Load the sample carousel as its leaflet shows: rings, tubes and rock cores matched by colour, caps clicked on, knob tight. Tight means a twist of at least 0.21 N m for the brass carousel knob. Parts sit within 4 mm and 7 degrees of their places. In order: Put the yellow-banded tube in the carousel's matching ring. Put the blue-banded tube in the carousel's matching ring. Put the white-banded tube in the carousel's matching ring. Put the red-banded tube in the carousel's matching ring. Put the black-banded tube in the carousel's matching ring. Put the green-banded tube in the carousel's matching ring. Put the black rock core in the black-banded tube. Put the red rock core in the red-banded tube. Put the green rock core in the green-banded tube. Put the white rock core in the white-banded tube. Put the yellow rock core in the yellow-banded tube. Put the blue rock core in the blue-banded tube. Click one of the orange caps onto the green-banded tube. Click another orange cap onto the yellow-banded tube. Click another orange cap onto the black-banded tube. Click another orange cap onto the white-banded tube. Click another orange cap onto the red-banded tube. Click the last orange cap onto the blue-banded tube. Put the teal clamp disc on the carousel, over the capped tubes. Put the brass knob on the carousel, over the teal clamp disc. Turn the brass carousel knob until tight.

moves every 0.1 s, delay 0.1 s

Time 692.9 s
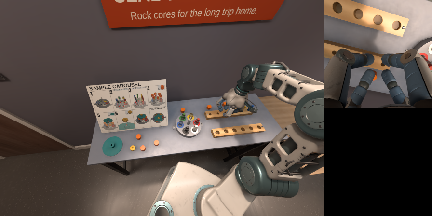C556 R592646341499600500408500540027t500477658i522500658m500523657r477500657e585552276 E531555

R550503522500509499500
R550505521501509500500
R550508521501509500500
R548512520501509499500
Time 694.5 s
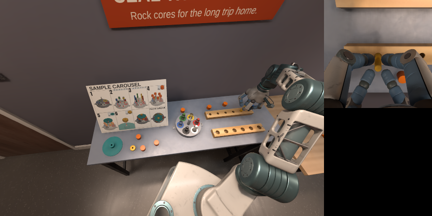C556 R633660358500600500421500562023t500479658i521500658m500521657r479500657e603569298 E531555

Rt500506500i494500500m500495500r505500500
Rt500506500i494500500m500495500r505500500
Rt500506500i494500500m500495500r505500500
Rt500501500i499500500m500499500r501500500
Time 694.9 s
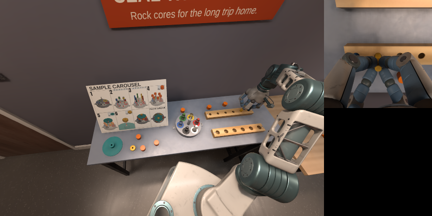C556 R633660358500600500421500562011t500486658i515500658m500516658r484500658e603568298 E531555

Rt500504497i493500496m500493496r506500496
Rt500508495i487500493m500488493r512500493
Rt500511494i484500491m500484491r516500491
R500498500m500485492r515500492
R500488500
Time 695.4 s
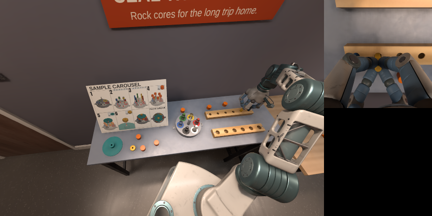C556 R633660358500600500421500562009t500487657i513500658m500515657r486500657e603569298 E531555

R499476500t500509495
R492463499500502500500
R483455498500503500500
R469457496500505500500
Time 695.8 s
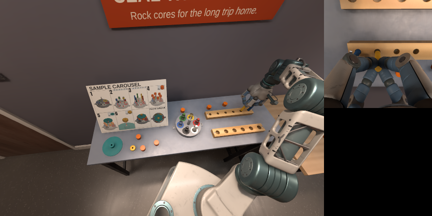C556 R632651358500600500422500563008t500487657i513500657m500515657r486500657e601565296 E531555

R457466493499507500500e479483483
R449476492499509500500e477485482
R447484491499509501500e476486483
R444490492499509501500
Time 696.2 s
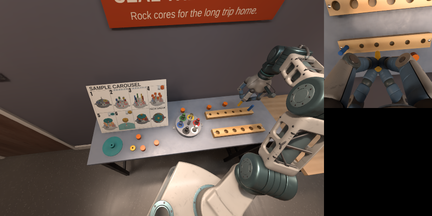C556 R616636356501600501428500570008t500487657i513500657m500515657r486500657e592558288 E531555

R443493492499510501500
R442497491500510501500
R443500491500509501500
R443502492499509500500
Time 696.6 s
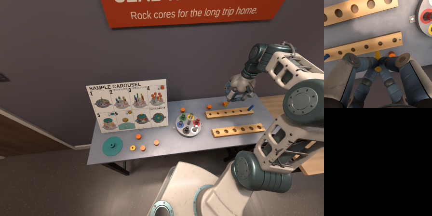C556 R592633352500600501439500579008t500487657i513500657m500515657r486500657e582553282 E531555

R443504492499510500500
R443506491500510501500
R445508491500509501500
R448510492499508501500
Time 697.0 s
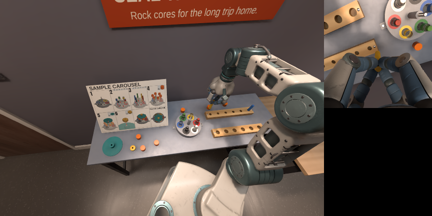C556 R568634349501600500451500587008t500487657i513500657m500515657r486500657e574551279 E531555

R453512493500508501500
R465512495500506501500
R478511497500504500500
R490507499
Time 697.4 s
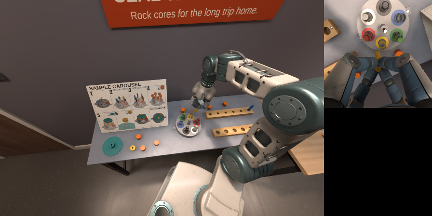C556 R548639346500600500461500592008t500487657i513500657m500515657r486500657e567550280 E531555

R497502499
hold
R501500500500500501500
R500500500
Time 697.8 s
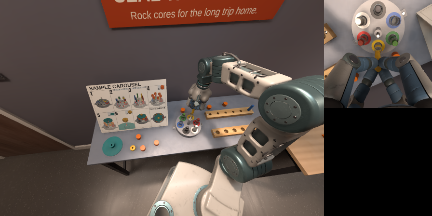C556 R545641346500600500463500593008t500487657i513500657m500515657r486500657e566551281 E531555

hold
hold
R499501500
R499504499
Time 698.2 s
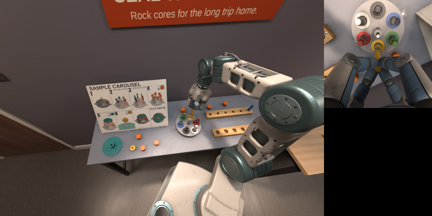C556 R545641345500600500463500593008t500487657i513500657m500515657r486500657e566551281 E531555

R499512499
R500520500
R500525500
R500526500
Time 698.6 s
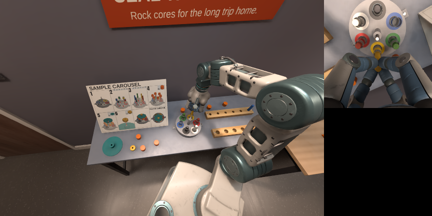C556 R545647345500600500463500593008t500487657i513500657m500515657r486500657e565551283 E531555

R500523500
R501520500
R501515500
R500510499
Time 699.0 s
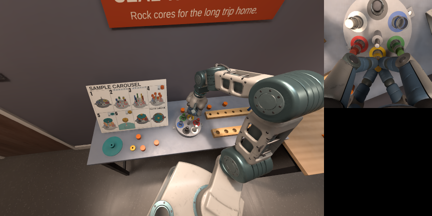C556 R545657345500600500463500593008t500487657i513500657m500515657r486500657e564552287 E531555

R500504500
R500501500
hold
Ri484500491r514500493
Rt500506497i488500493m500489494r510500495
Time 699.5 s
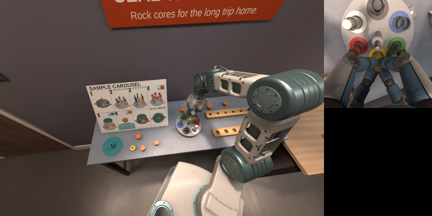C556 R545659345500600500463500593008t500487657i513500657m500515657r486500657e564553288 E531555

R500500500t500502499i496500498m500496498r504500498
R500501500t500499500i501500500m500501500r499500500
Rt500497500i503500500m500503500r497500500
R500499500t500495500i505500500m500505500r495500500
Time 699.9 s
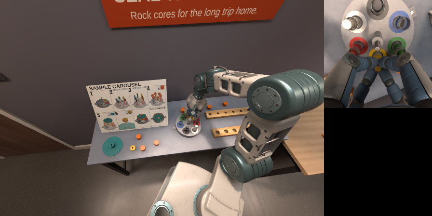C556 R545659345500600500463500593010t500486657i514500658m500516657r485500657e564553289 E531555

R502492500t500491500i509500500m500508500r491500500
R506485501500499500500t500493500i507500500m500505500r494500500
R519482503500497500500t500496500i504500500r497500500
R533483505500495500500
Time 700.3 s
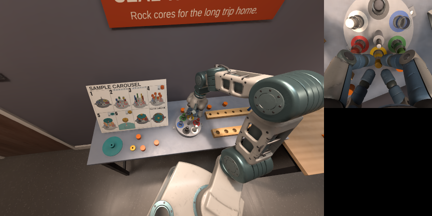C556 R546656345500600500462500593025t500478657i522500658m500522657r478500657e565552287 E531555

R545487506500494500500
R550491507500493500500
R552494508500492500500
R553496508500492499500
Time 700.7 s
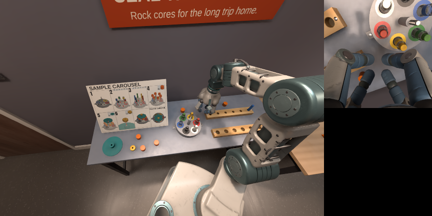C556 R563650348499600500454499589026t500477657i523500658m500522657r477500657e572552284 E531555

R553497508500492499500
R552497508500493499500
R553499508500493500500
R553500508500493500500
